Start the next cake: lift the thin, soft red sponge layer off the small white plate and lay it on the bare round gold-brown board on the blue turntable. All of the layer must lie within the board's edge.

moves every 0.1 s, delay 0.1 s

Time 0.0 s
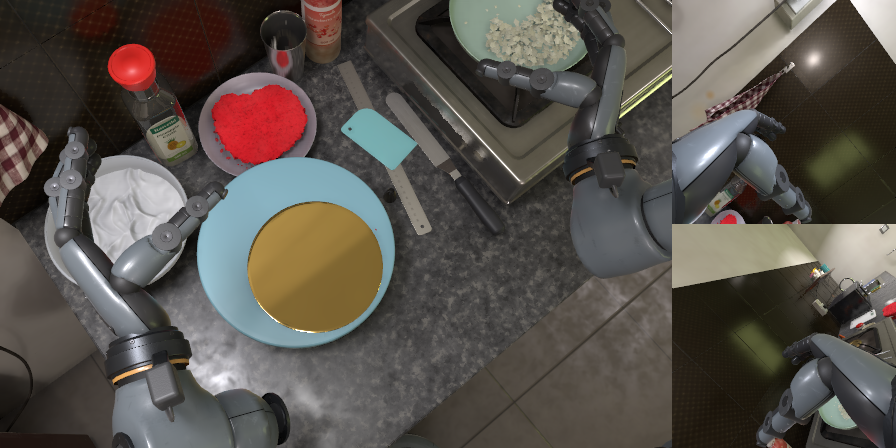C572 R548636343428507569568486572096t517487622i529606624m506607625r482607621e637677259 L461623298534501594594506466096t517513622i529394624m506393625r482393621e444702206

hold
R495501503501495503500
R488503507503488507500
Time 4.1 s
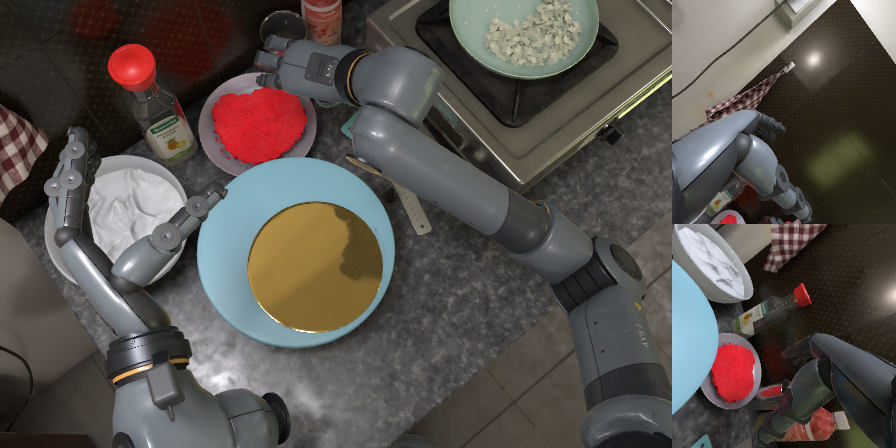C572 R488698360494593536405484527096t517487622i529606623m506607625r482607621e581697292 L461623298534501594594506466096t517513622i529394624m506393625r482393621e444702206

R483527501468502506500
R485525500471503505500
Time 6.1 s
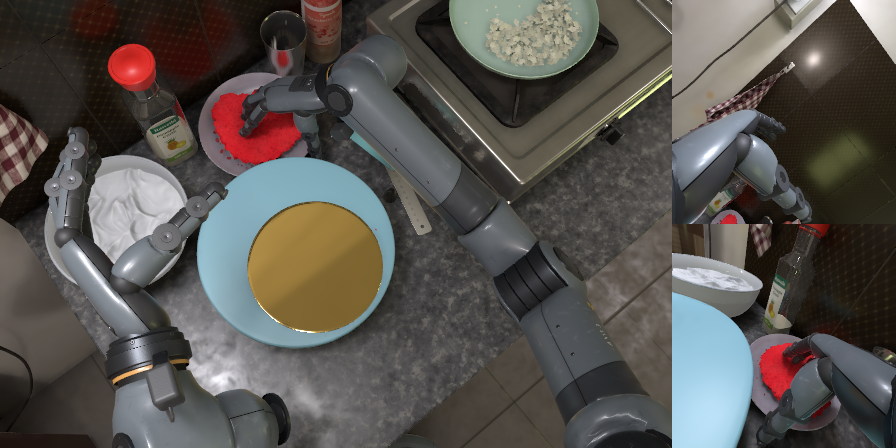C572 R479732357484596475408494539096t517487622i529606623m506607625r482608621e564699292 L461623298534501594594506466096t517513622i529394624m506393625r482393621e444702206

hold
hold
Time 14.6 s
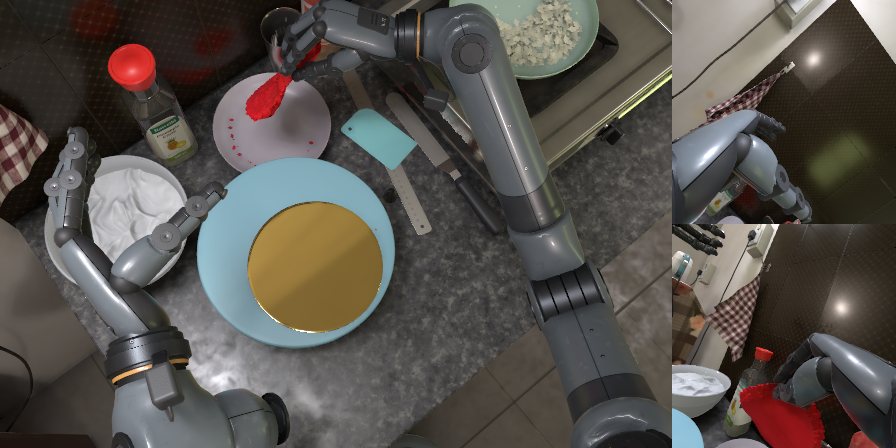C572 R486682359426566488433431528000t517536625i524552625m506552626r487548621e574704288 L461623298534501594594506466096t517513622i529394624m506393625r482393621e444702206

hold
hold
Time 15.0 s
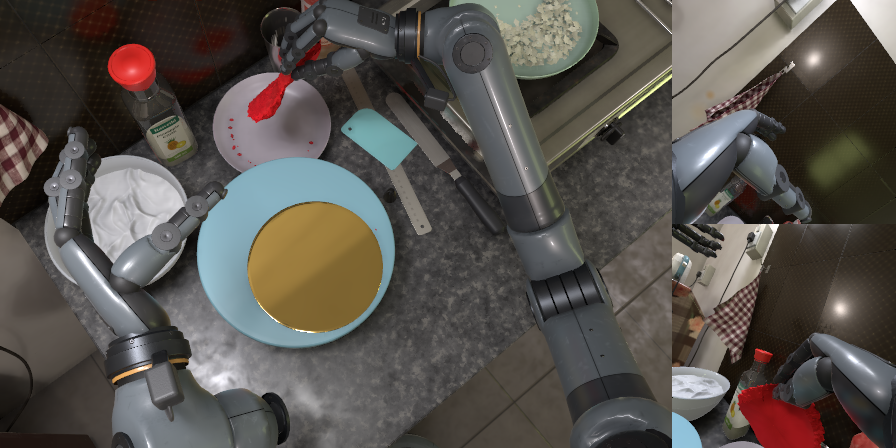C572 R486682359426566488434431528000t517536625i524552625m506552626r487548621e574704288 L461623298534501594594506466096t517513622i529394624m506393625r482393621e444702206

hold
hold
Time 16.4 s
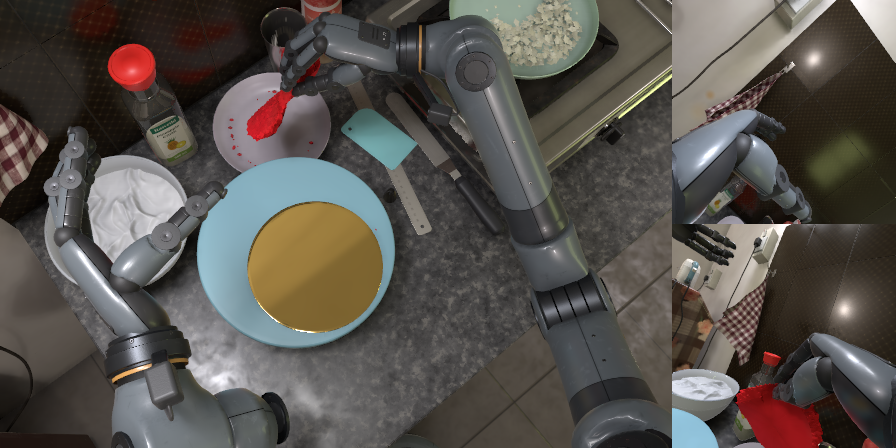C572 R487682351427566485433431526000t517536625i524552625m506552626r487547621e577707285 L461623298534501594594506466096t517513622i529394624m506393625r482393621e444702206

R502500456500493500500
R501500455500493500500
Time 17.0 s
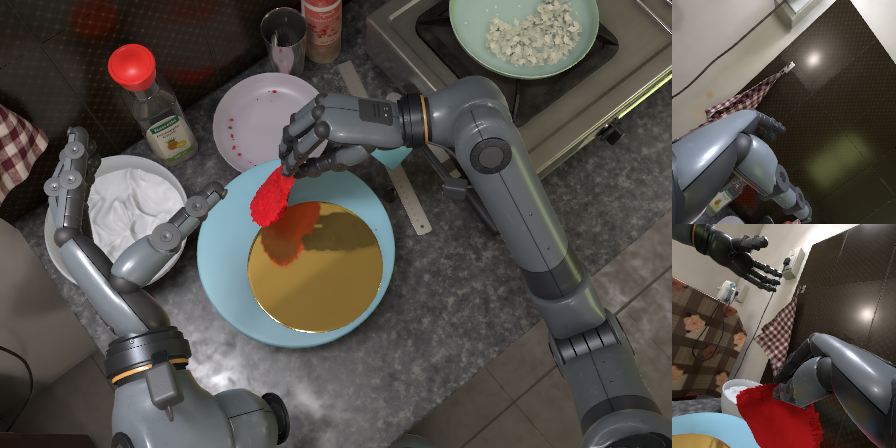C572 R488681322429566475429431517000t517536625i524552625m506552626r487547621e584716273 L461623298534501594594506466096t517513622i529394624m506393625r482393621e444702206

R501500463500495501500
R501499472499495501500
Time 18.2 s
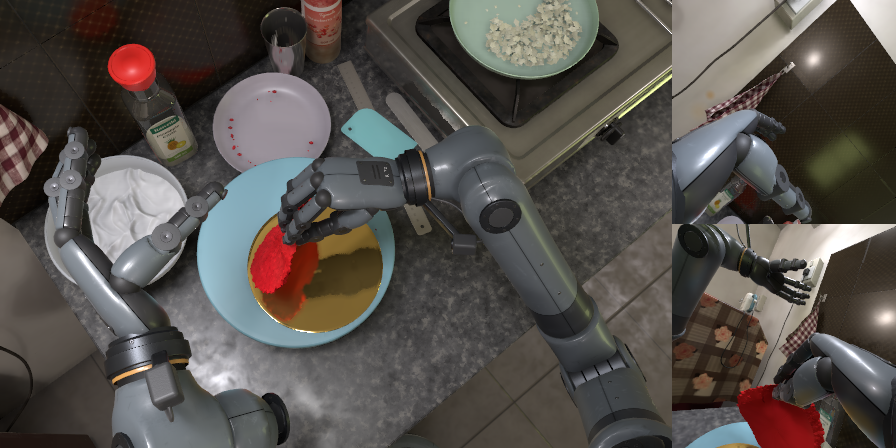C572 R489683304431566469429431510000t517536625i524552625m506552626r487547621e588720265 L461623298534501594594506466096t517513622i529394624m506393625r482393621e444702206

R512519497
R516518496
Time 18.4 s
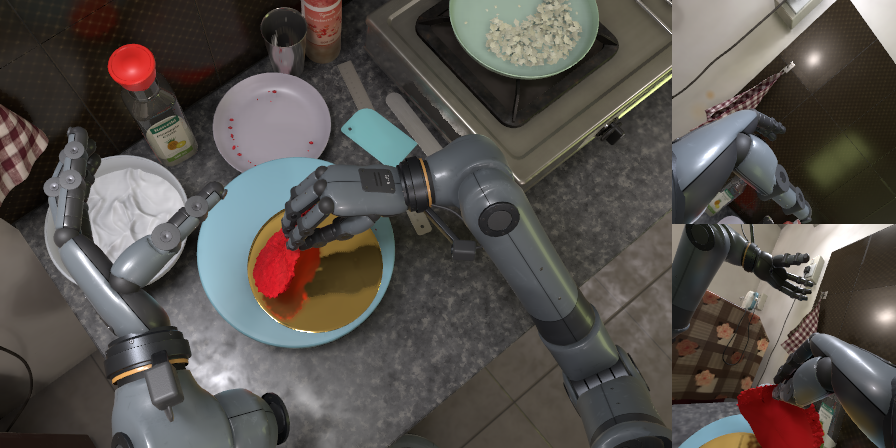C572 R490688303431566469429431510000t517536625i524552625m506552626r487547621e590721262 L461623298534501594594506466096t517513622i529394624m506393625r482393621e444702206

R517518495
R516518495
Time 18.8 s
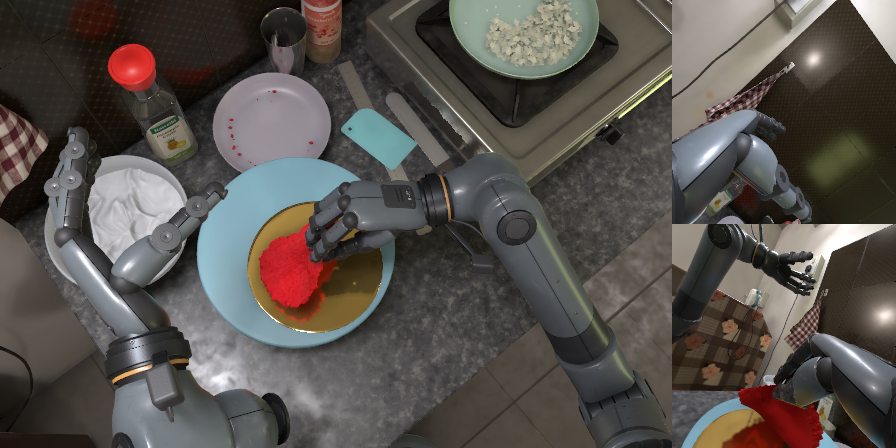C572 R497696301431566469429430510000t517536625i524552625m506552626r487547621e595723254 L461623298534501594594506466096t517513622i529394624m506393625r482393621e444702206

R513520496
R511519497
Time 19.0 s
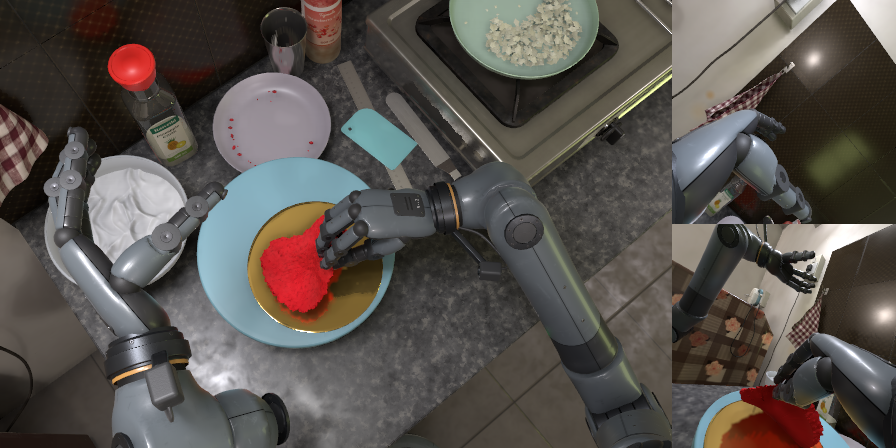C572 R500700300431566469429430510000t517536625i524552625m506552626r487547621e597723250 L461623298534501594594506466096t517513622i529394624m506393625r482393621e444702206

R510518497
R508516498
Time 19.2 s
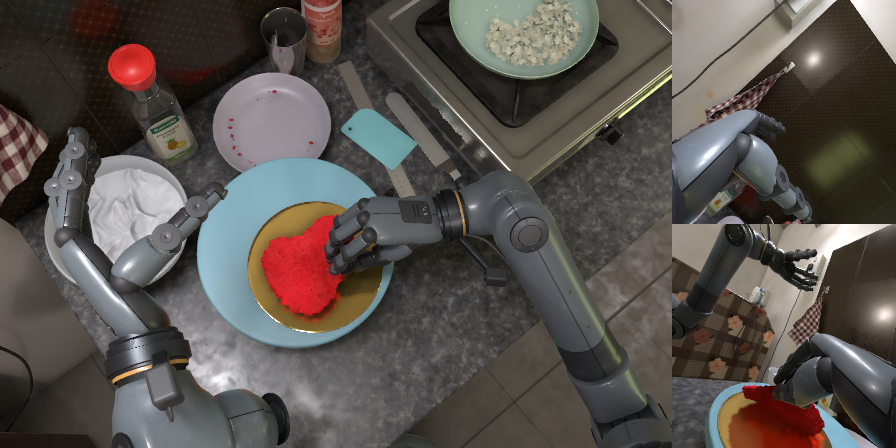C572 R502704300431566469429430510000t517536625i524552625m506552626r487547621e598723247 L461623298534501594594506466096t517513622i529394624m506393625r482393621e444702206

R507515498
R506514499
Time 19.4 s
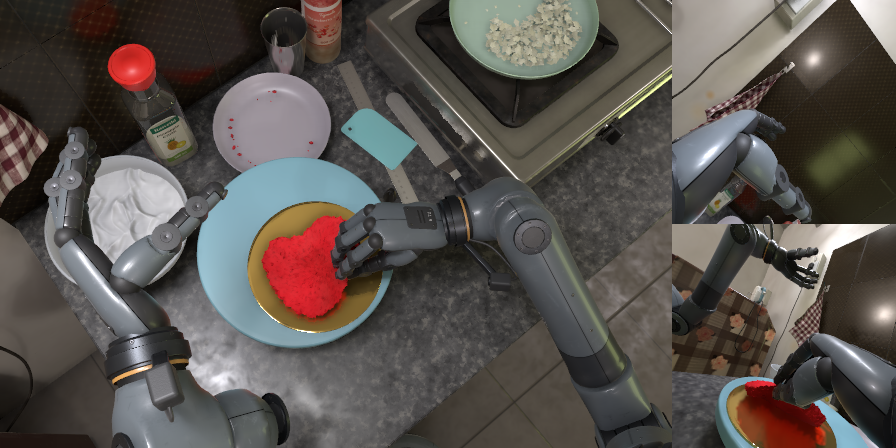C572 R504708299431566469429430510000t517535625i524552625m506552626r487548621e599724244 L461623298534501594594506466096t517513622i529394624m506393625r482393621e444702206

R505512499
R503507499
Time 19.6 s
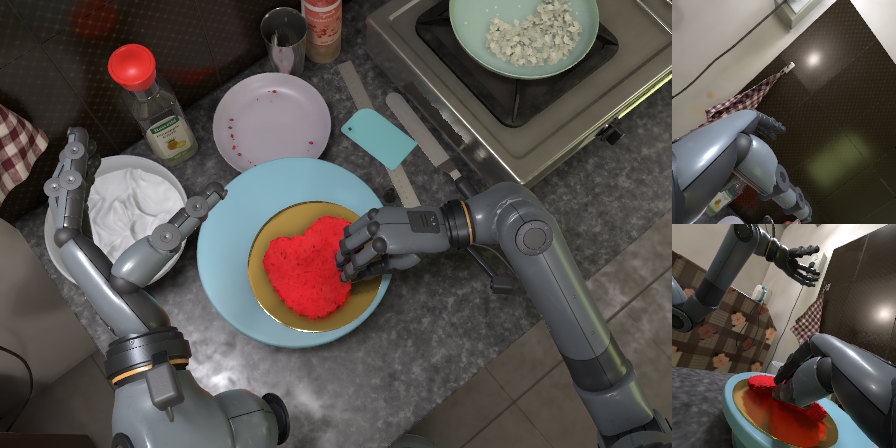C572 R506711299431566469429430510000t517535625i524552625m506552626r487548621e600724242 L461623298534501594594506466096t517513622i529394624m506393625r482393621e444702206

hold
hold
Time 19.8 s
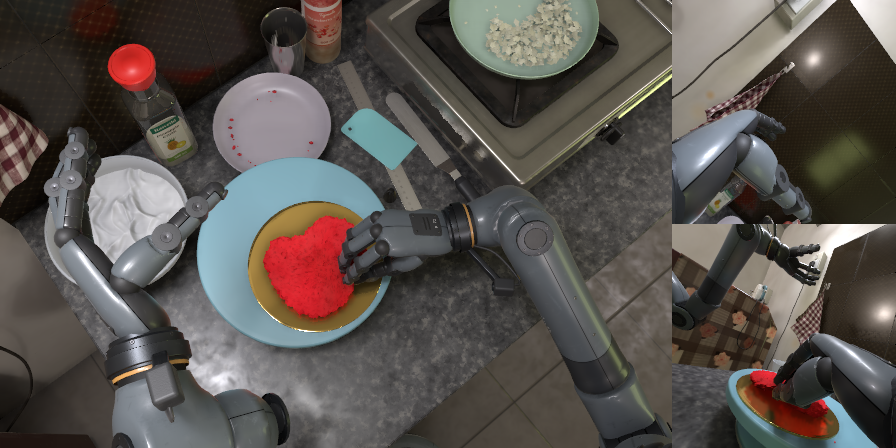C572 R506712299431566469429430510000t517535625i524552625m506552626r487548621e600724241 L461623298534501594594506466096t517513622i529394624m506393625r482393621e444702206

hold
R498498500t500506498i500499500m500498498r500503500
R497496500t500492500i501513502m500513500r499515502
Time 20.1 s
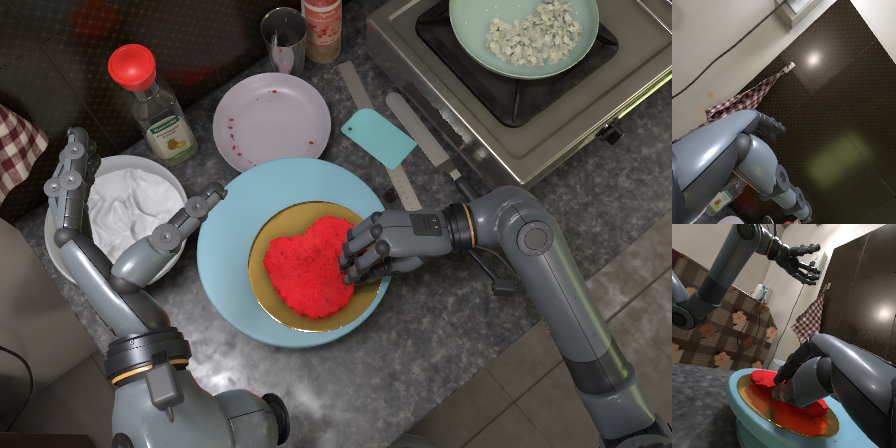C572 R507713299431566469429431510000t517535625i524552625m506552626r487548621e600724241 L461623298534501594594506466096t517513622i529394624m506393625r482393621e444702206

R498496500t500477500i503530502m500526500r497532501
R500497499t500472499i503532500m500530500r497532500
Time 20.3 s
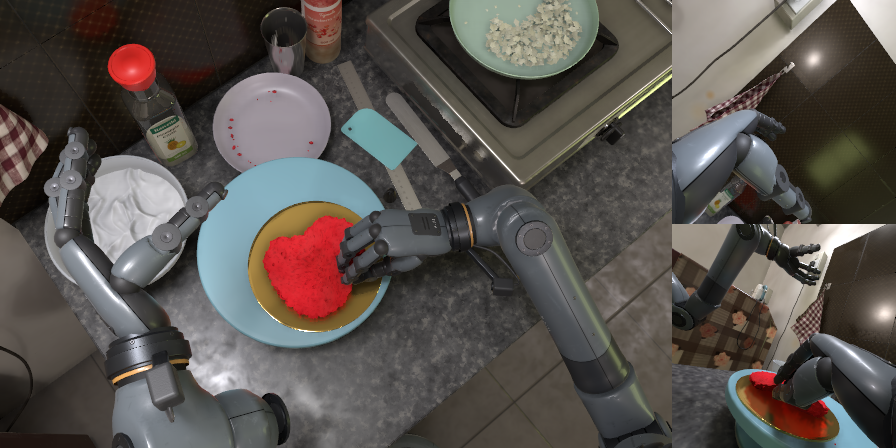C572 R506712299431566469429431510003t517535625i524554626m506555626r487552622e600724242 L461623298534501594594506466096t517513622i529394624m506393625r482393621e444702206

R503497498i502518498m500519498
R506497497i501509498m500511498r499510498
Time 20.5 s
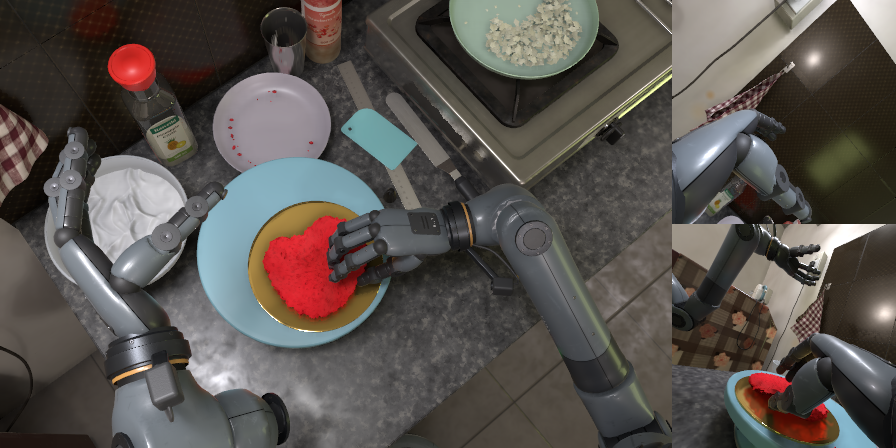C572 R506711299431566469429431510042t517517625i526577627m506575627r485576623e600724242 L461623298534501594594506466096t517513622i529394624m506393625r482393621e444702206

R508497497t500493499r500505499e501500495
R510496497
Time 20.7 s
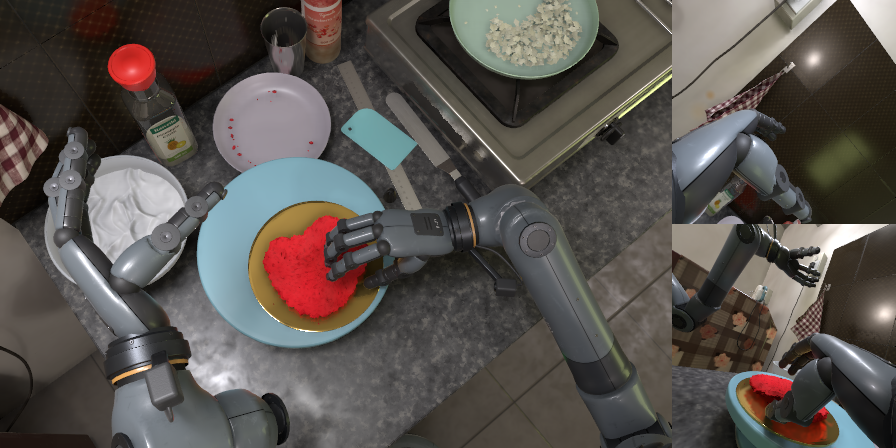C572 R507710298431566469429431510056t517510624i527583625m506583625r484584622e601724241 L461623298534501594594506466096t517513622i529394624m506393625r482393621e444702206

R512490496r500501500
R513483495t500499500
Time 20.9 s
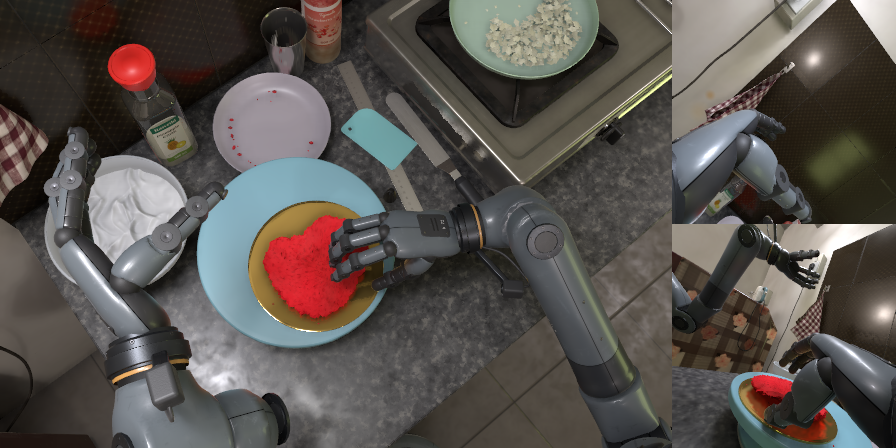C572 R509710297431566469429431510062t517507623i527586625m506586625r484586621e601724240 L461623298534501594594506466096t517513622i529394624m506393625r482393621e444702206

R514473494t500501500
R514465495
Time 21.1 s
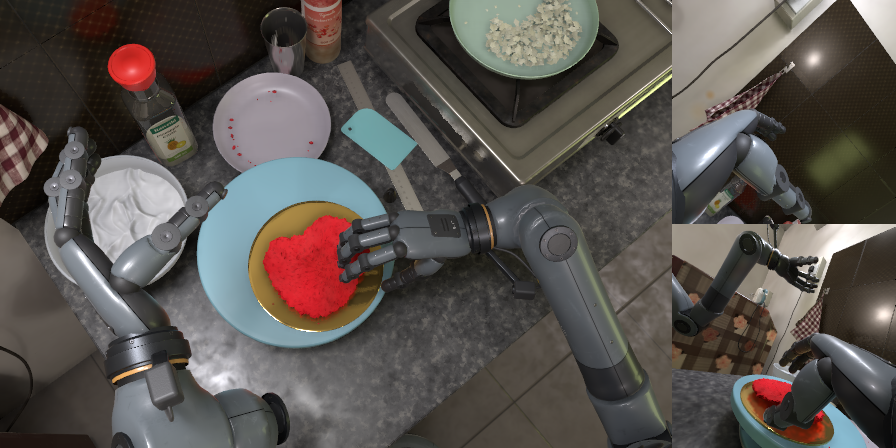C572 R512706296431566469429431510063t517506623i527586625m506586625r484586621e603723239 L461623298534501594594506466096t517513622i529394624m506393625r482393621e444702206

R511459496
R508458497
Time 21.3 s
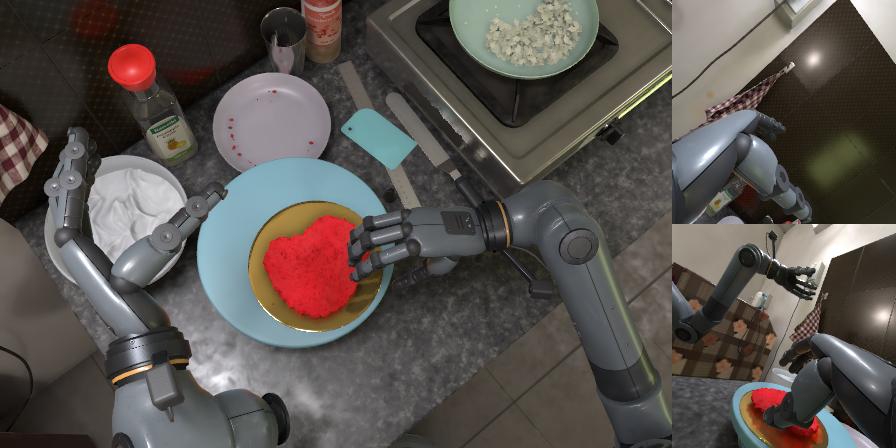C572 R515699295431566469429431510063t517507623i527586625m506586625r484586621e604722240 L461623298534501594594506466096t517513622i529394624m506393625r482393621e444702206

R506465498
R504474498
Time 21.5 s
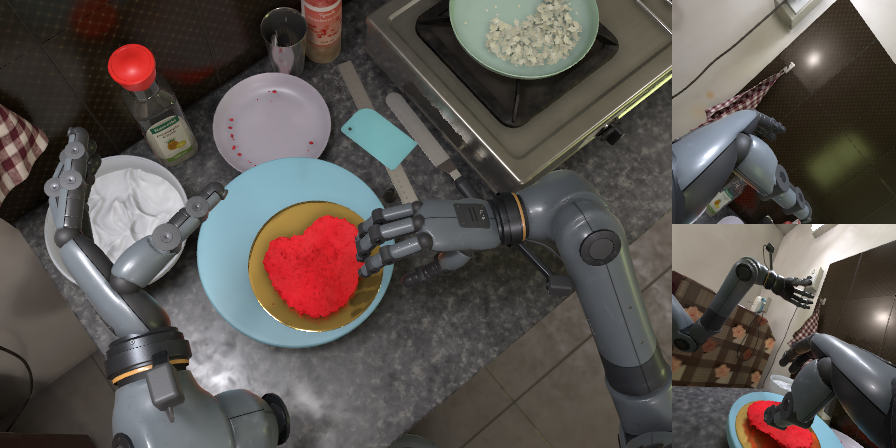C572 R517689295432566469428431510062t517507623i527586625m506586625r484586621e605721244 L461623298534501594594506466096t517513622i529394624m506393625r482393621e444702206

R501486499
hold
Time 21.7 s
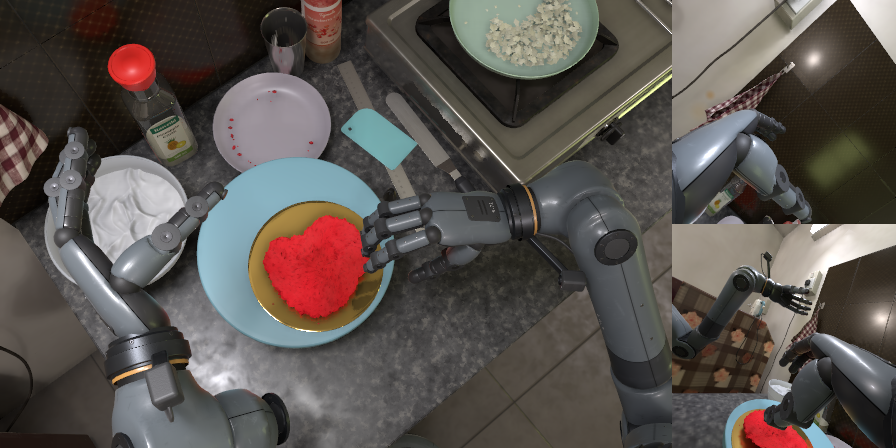C572 R518684294432566469428431510062t517507623i527586625m506586625r484586621e606720247 L461623298534501594594506466096t517513622i529394624m506393625r482393621e444702206

hold
hold
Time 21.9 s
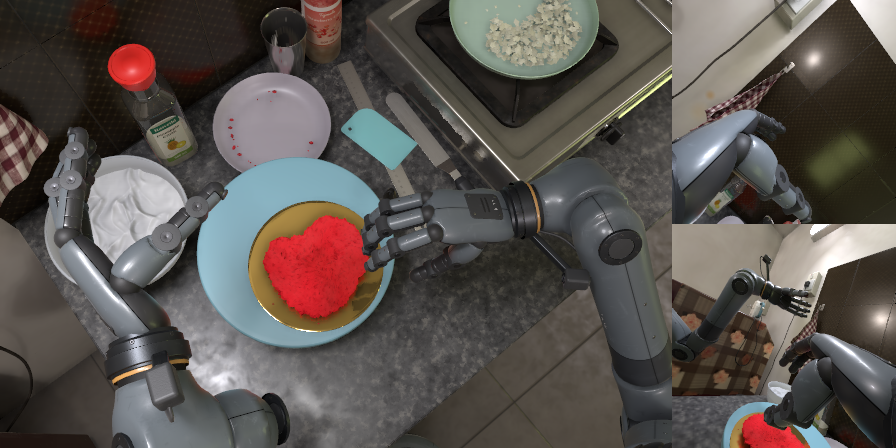C572 R518682294432566469428431510062t517507623i527586625m506586625r484586621e606720248 L461623298534501594594506466096t517513622i529394624m506393625r482393621e444702206

hold
hold
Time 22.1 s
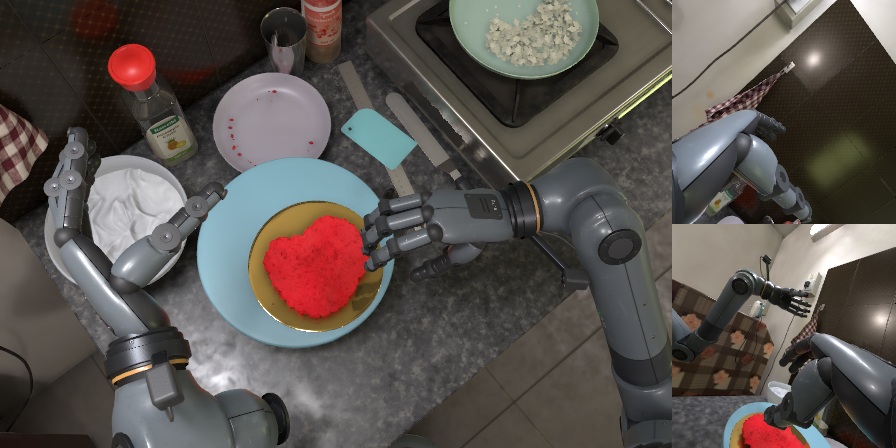C572 R518682294432566469429431510062t517507623i527586625m506586625r484586621e606720248 L461623298534501594594506466096t517513622i529394624m506393625r482393621e444702206

hold
hold
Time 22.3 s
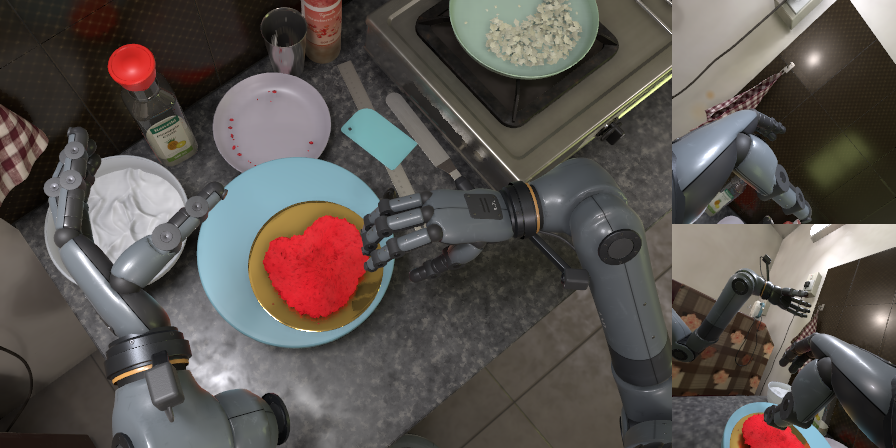C572 R518682294432566469429431510062t517507623i527586625m506586625r484586621e606720248 L461623298534501594594506466096t517513622i529394624m506393625r482393621e444702206

hold
hold
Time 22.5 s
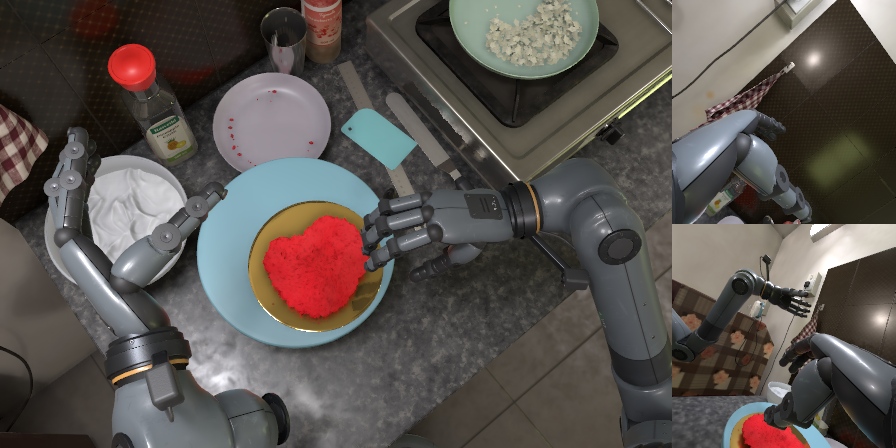C572 R518683294432566469429431510062t517507623i527586625m506586625r484586621e606720248 L461623298534501594594506466096t517513622i529394624m506393625r482393621e444702206

done
